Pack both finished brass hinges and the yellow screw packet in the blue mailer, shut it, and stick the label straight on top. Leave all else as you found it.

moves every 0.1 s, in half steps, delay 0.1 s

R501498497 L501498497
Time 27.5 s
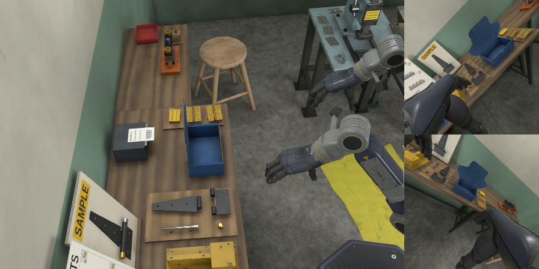C550 R591723465500600500401500516096t515488623i521606624m504606625r487607622l472604602e662733471 L551726405500600500599500484096t515512623i521394624m504394625r487393622l472396602e624730373

Rm500498500
R503500498i498500500m500481499r500489501l500498501
R503500498i496500500m500456485r500458494l502476507 L503500498
Ri495500500m502445462r502437467l506446496
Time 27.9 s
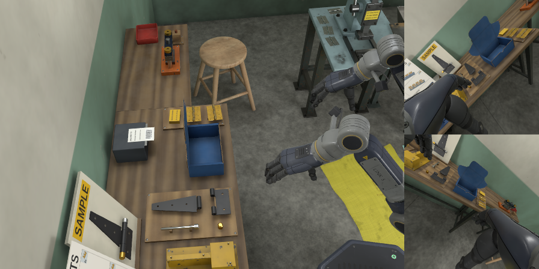C550 R591723465500600500401500516091t515488623i519605624m504583622r487589622l472597606e663733470 L551726405500600500599500484096t515512623i521394624m504394625r487393622l472396602e624729373

Rm502460456r503450448l507439468
Ri498500500l505462455
Rl501489465
Rm500499494l500500486
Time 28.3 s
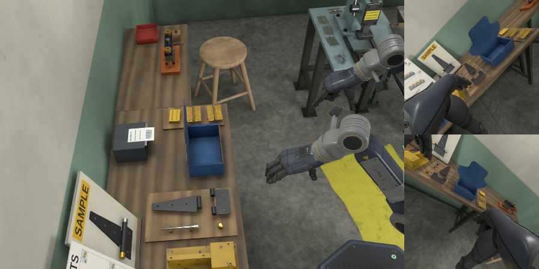C550 R591723465500600500401500516071t515488623i516605624m506544579r490540571l479538566e662733471 L551726405500600500599500484096t515512623i521394624m504394625r487393622l472396602e624730373

Rt500501500i500499500m500500495r500501495l500501494
R490496494t500509501i500491501 L498494485
R471490489t500513501i500489501 L497486465
R443482479500498500500t500514499i500485495r500500499e441458588 L492476440
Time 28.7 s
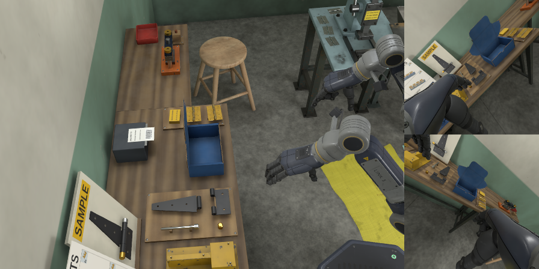C550 R588722464500600500401500516059t515496624i516597625m506544574r490541566l478539560e659731475 L551725401500600500599500484096t515512623i521394624m504394625r487393622l472396602e624730373

R417474470t500512493i500486489e406438603 L488466413
R400468464501498502500t500513486i500486483e381434578 L486458396
R391464460501496502500t501511485i501489488e373438543 L484456388
R393464459t501512489i501490494e383442519 L485454387
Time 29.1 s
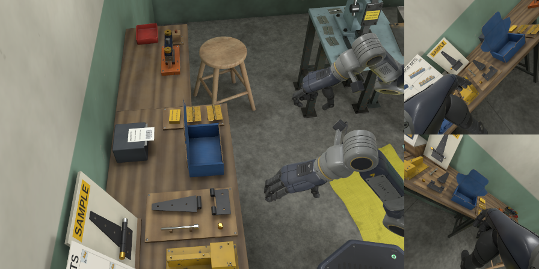C550 R567716458501600500401501514032t516513612i516577609m506544574r490540566l478539560e635717493 L547716381500600500599500484096t515512623i521394624m504394625r487393622l472396602e616728373

R396466462499498503500t501512495i501490499e396446503 L487454386
R416472469499498503500i501489500 L486454389e425462505
R440480478t501509499i501495500 L486456393e424438533
R466490489501498502500t500503500i500499500 L489464410e439426550
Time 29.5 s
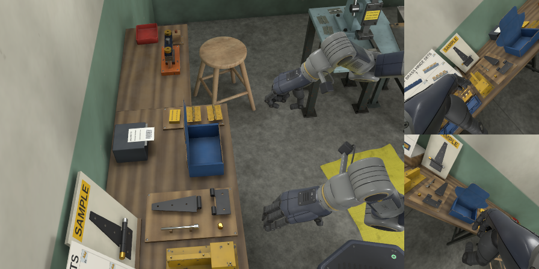C550 R547710451500600500401500513014t517526607i517566608m506543574r490540566l478539560e617707492 L543707357500600500599500484096t515512623i521394624m504394625r487393622l472396602e601718376

R488496495t500499499i501496498m500500499r500500499l500501499 L495474437e453434540
R502498499t500498500i500498500m501500500r499500500 L498484464e472458520
Rt500502500i500498500m500500501r499500500
Rm500500501r500500501l501500500
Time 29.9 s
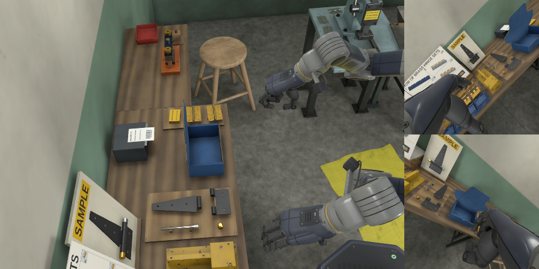C550 R546710451500600500401500512012t517526606i518564608m506543574r490540566l478540559e615706492 L542703348500600500599500484096t515512623i521394624m504394625r487393622l472396602e594709382

Rt500503499i500496499r501500500
Rt501507497i502492496m500500497r500500497l501500498
Rt500502499i500498499m500501500r500500499l500499500
Rt500500501i499503501m500500501r500500501
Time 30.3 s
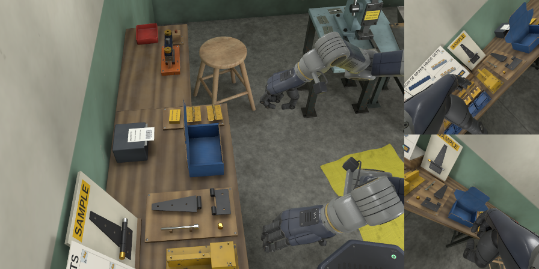C550 R546710451500600500401500512003t517532605i519559605m506543572r490540564l479539558e615706492 L542703348500600500599500484096t515512623i521394624m504394625r487393622l472396602e594709382

R505498497m500500502 L503498496
Rr500500501l500500501
L503498498
hold
hold
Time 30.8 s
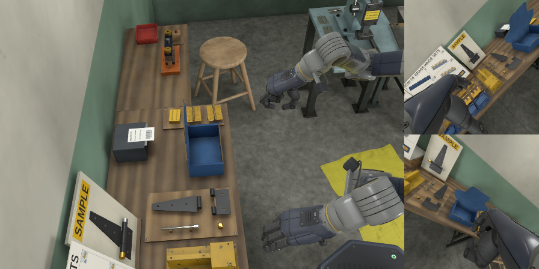C550 R546710451500600500401500512008t517530606i518564607m506543574r490540566l478539560e616706492 L542703348500600500599500484096t515512623i521394624m504394625r487393622l472396602e594709382

B500499500
B502494502
B506486506
B511476510
B515466513
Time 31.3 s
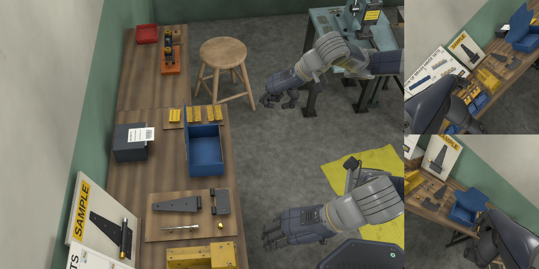C550 R545709452500600501401500511008t517530606i518564607m506543574r490540566l478539560e612706497 L542703349500600500599500485096t515512623i521394624m504394625r487393622l472396602e592709386

B519457516
B522451518
B524446520
B525442522
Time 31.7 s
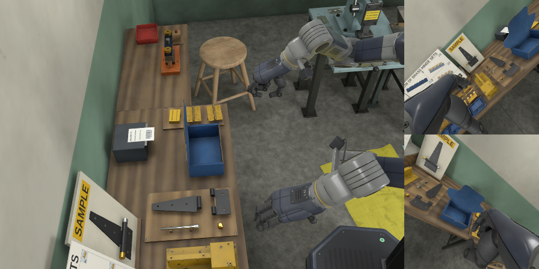C550 R535710468500600500400500506008t517530606i518564607m506543574r490540566l478539560e600706516 L538703365500600500600500490096t515512623i521394624m504394625r487393622l472396602e587709405

B526440524
B527439524
B527440523
B526442522
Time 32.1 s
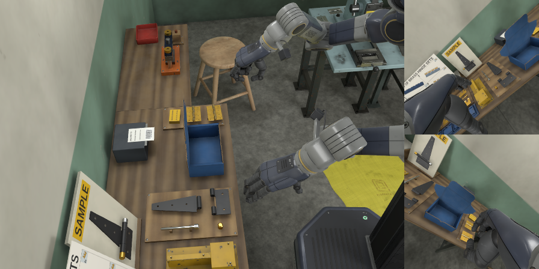C550 R522709486500600500400500499008t517530606i518564607m506543574r490540566l478539560e584706539 L533703384500600500600500497096t515512623i521394624m504394625r487393622l472396602e578709427

B524446521
R503498497500500500500 B521452519
B518459516
B515466513
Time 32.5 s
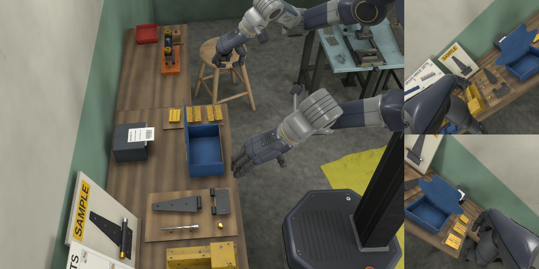C550 R510710502500600500400500492008t517530606i518564607m506543574r490540566l478539560e569706557 L526703400500600500600500503096t515512623i521394624m504394625r487393622l472396602e569709444

B511475510
B506485506
hold
hold
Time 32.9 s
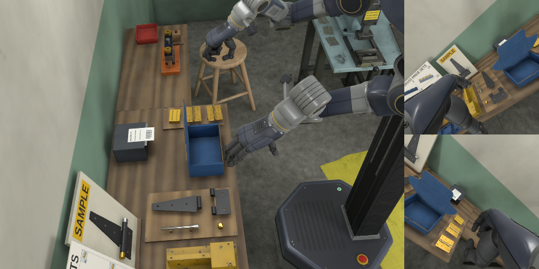C550 R504710508500600500401500490008t517530606i518564607m506543574r490540566l478539560e563706563 L523703407500600500600500506096t515512623i521394624m504394625r487393622l472396602e566709450

hold
hold
hold
hold
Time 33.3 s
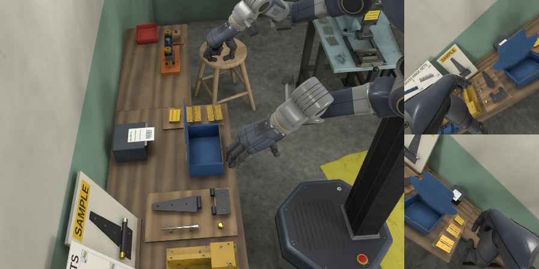C550 R505709507500600500401500490008t517530606i518564607m506543574r490540566l478539560e564706563 L524703405500600500600500506096t515512623i521394624m504394625r487393622l472396602e566709450

hold
hold
hold
hold
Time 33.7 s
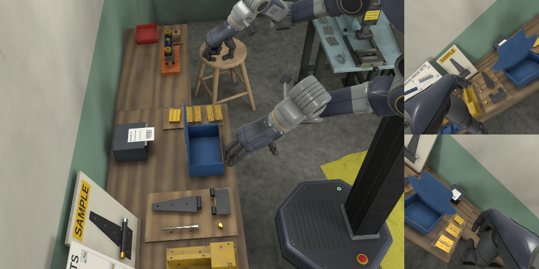C550 R505710508500600500401500490008t517530606i518564607m506543574r490540566l478539560e564706563 L524703406500600500600500506096t515512623i521394624m504394625r487393622l472396602e566709450

R502500499
R502508499e500508500 L502508499e500508500
R502520499e498520499 L502520499e500520500
R502532499e498534499 L502532499e500534500
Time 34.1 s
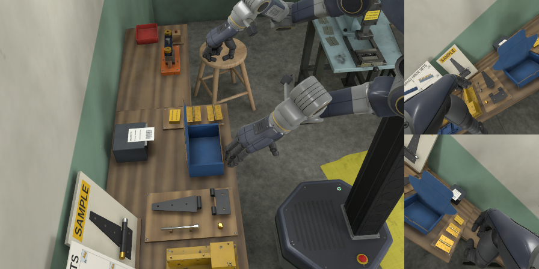C550 R505711508500600500401500490008t517530606i518564607m506543574r490540566l478539560e564708563 L524704406500600500600500506096t515512623i521394624m504394625r487393622l472396602e567711450

R502542499e502542499 L502542499e502544499
R502552499e506548498 L502552499e508550500
R504546499e504546499 L504548499e506546500
R504538499e499540498 L504542499e500542500
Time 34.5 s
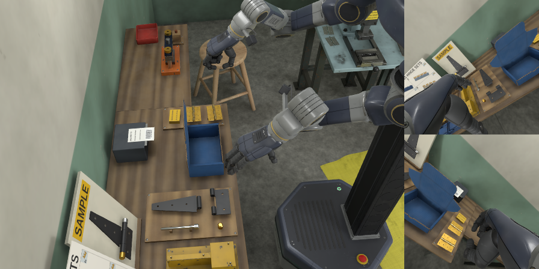C550 R505722508500600500401500490008t517530606i518564607m506543574r490540566l478539560e565718563 L524715406500600500600500506096t515512623i521394624m504394625r487393622l472396602e568721450

R501536498e498538499 L502538499e498540501
R501538498e498540499 L502538499e498540501
R502538499e498540501 L501538498e498540501
R502540499e500542500 L501542498e500542500
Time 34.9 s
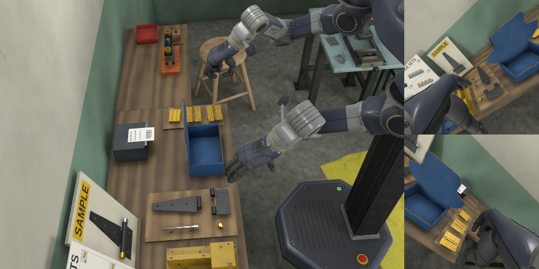C550 R505730508500600500401500490008t517530606i518564607m506543574r490540566l478539560e565727563 L524723406500600500600500506096t515512623i521394624m504394625r487393622l472396602e568730450

R502542499e500542500 L502542499e502542499
R504540499e500540500 L504540499e500542500
R502536499e498538501 L504538499e498540501
R502536499e496538499 L502536499e498538501
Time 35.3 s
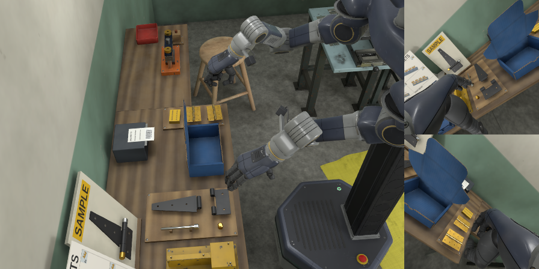C550 R505738508500600500401500490008t517530606i518564607m506543574r490540566l478539560e565734563 L524732406500600500600500506096t515512623i521394624m504394625r487393622l472396602e568737450

R501530498e494534500 L502530499e494534500
R501518498e492524500 L502520499e491524498
R504506499
hold
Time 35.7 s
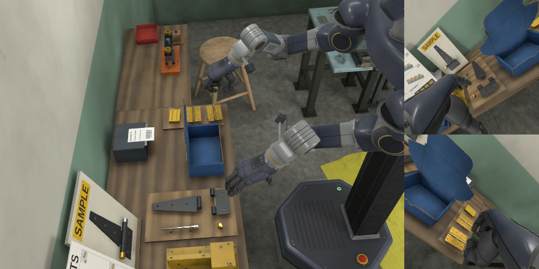C550 R504745508500600500401500490008t517530606i518564607m506543574r490540566l478539560e564741563 L524738406500600500600500506096t515512623i521394624m504394625r487393622l472396602e567744450

hold
hold
hold
R494522500
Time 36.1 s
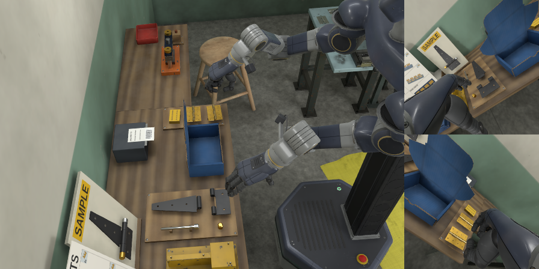C550 R505745508500600500401500490008t517530606i518564607m506543574r490540566l478539560e564741563 L524738406500600500600500506096t515512623i521394624m504394625r487393622l472396602e566744450

R487546500
R483566499
R480576497
R483570499
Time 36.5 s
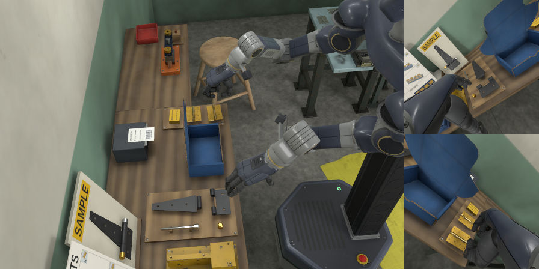C550 R501756508500600500401500490008t517530606i518564607m506543574r490540566l478539560e569748561 L524738406500600500600500506096t515512623i521394624m504394625r487393622l472396602e566744450

R487552500e520518498
R494528500
hold
hold
